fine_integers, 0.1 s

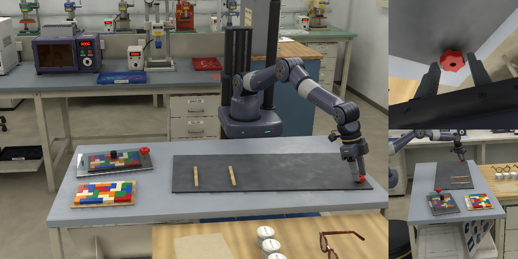R 755 247 37, 26 23 -94, -66 75 0, 46. Base. Camera 1916 -459 716, -92 10 -38, 11 99 0
75479,24721,3664,-9894,26201,1785,4583,0,0,0

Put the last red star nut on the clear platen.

75508,24698,3425,-9848,26159,1836,4583,-4,-26,-1
